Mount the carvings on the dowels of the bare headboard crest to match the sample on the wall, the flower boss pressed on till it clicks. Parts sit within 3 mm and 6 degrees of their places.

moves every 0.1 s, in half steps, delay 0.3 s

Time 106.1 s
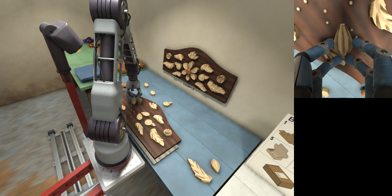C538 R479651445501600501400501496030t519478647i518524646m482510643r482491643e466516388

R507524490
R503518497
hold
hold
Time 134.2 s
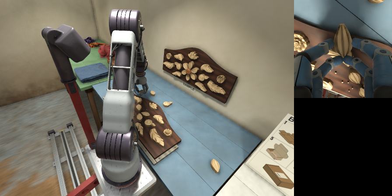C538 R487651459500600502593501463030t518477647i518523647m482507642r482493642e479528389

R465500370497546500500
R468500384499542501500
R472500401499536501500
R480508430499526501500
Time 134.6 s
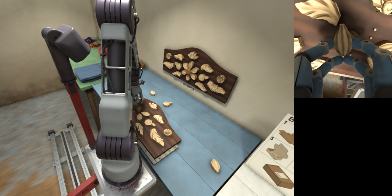C538 R479651430500600502575501434030t518477647i518523647m482507642r482493642e475517371

R488516457499516501500
R496524480
R498524493
R500514500
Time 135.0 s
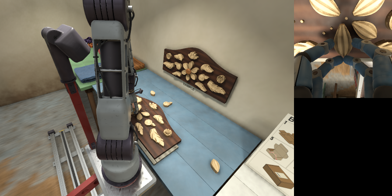C538 R474652412500600503558502418030t518477647i518523647m482507642r482493642e473511358

hold
hold
R500502500
R499504501500502500500
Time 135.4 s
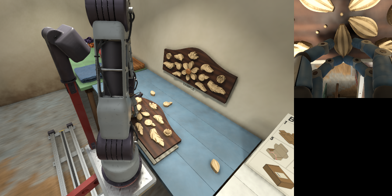C538 R473656410499600502556502417030t518477647i518523647m482507642r482493642e473512361

R499506501500504500500
R501508501
R500508500
R500508500
R500510500
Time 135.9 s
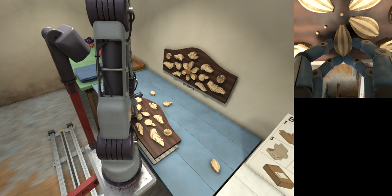C538 R473657410499600502555502416030t518477647i518523647m482507642r482493642e473513362

R500510500
R500506500
hold
R500502500
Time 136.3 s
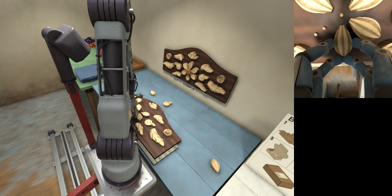C538 R473659410499600502555502416030t518477647i518523647m482507642r482493642e473513364

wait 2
Rt500506498i500492498
Rt500501500i500499500r500501500
Rt500499500i500501500m500501500r500499500
hold
Rt500499500i500501500m500502500r500498500
Rt500499500m500502500r500498500
Rt500495500i500505500m500506501r500494501
Rt500494500m500514503r500486503
Rt500496499m500515503r500485503
Rt500500499m500512503r500487503
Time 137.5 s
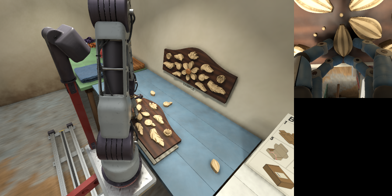C538 R473660410499600502555502416035t518475647i518526647m482509642r482491642e473514365

Rt500502500m500507502
Ri500500499m500504501r500496501
hold
hold
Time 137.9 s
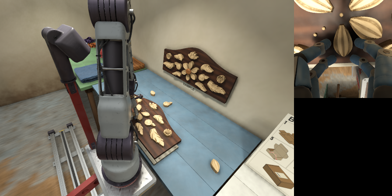C538 R473660410499600502555502416043t518470646i518530647m482524646r482476646e473514365

Rm500501500r500499500
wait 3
R500494500
R500482500
R504470498t500498500i500503501m500503500r500497500
R513460498500498500500i500502501
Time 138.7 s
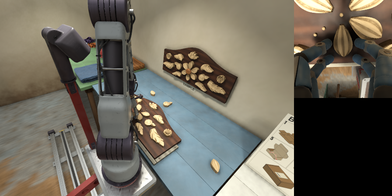C538 R473660410499600502555502416042t518472647i518530646m482528647r482472647e473514365

R534466496500492500500i500501500
R560480490500488500500i500499500
R588494483499484499500
R609498475499478499500
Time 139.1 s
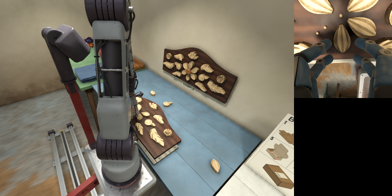C538 R475654410499600502555502417045t518471647i518531647m482530647r482470647e473512358

R622500468500476497500
R623500461500476497500
R623500455500474497500
R621500451499474499500
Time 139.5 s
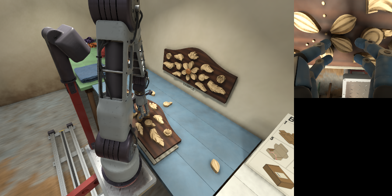C538 R492651407499600502565502424044t518470647i518531647m482531647r482469647e479511354

R618500442499474499500
R615502437500474497500
R612502431500474497500
R607500427498476496500
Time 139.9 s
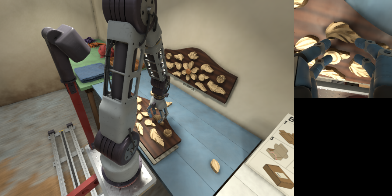C538 R518651398499600502578502437044t518470647i518530647m482531647r482469647e489511352

R606500423498476496500
R601500416497474497500
R597502412499474499500
R591504407499474499500
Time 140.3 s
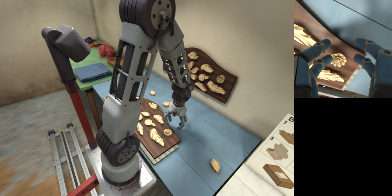C538 R542651383500600502588501453044t518470647i518530647m482531647r482469647e499512348

R588508401497474497500
R580510397497476497500
R572512401499478499500
R562514408499478499500
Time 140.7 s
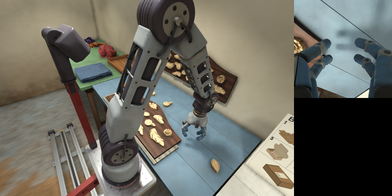C538 R563651365500600501595501470044t518470647i518530647m482531647r482469647e509515342

R548512427497482497500
R529508451497488497500
R513504474499494499500
R505502491
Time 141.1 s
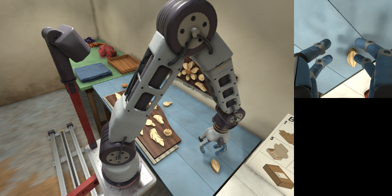C538 R579654344500600501599500487044t518470647i518530647m482531647r482469647e519518334

hold
hold
hold
R500510500
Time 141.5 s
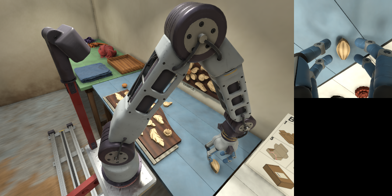C538 R583655337501600500600499492044t518470647i518530647m482531647r482469647e522519331

R500520500
R500530500
R500534500
R500532500
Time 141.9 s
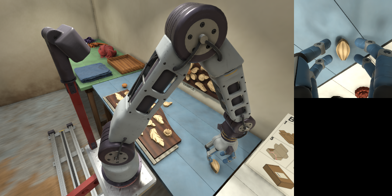C538 R583656337501600500600499492044t518470647i518530647m482531647r482469647e523520331

R500524500t500503500i500498500m500498500r500502500
R500516500t500506500i500494500m500495500r500505500
R500508500t500509500i500491500m500491500r500508500
Rt500510500i500489500m500489500r500510500
